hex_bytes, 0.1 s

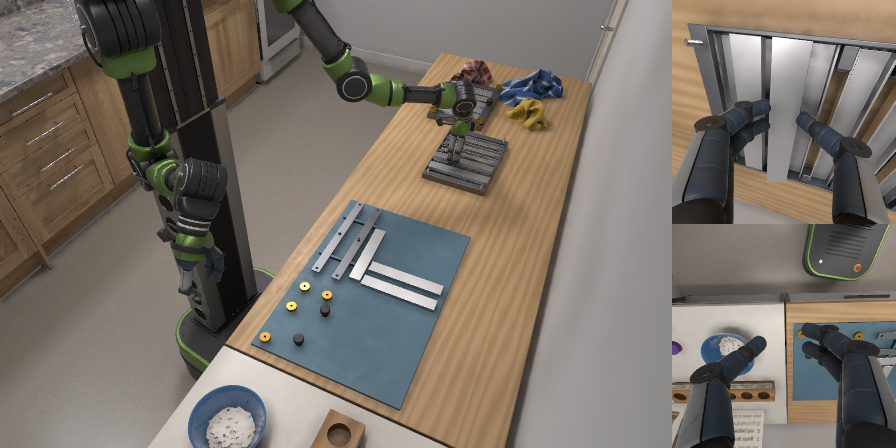R -276 819 672, 0 100 0, 38 0 93, 39, tips 0 -28 145, 12 27 147, -12 27 147. L 399 1006 1366, -6 97 -23, 44 23 87, 27, tips 0 22 145, 12 -22 146, -12 -22 146. Base. Camera 1904, 0 69 72, 100 0 0

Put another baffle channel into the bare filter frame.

800800800800800800B1C8008008008008008008008008008008048157F98117FDE86800800800800800800800800800800800800
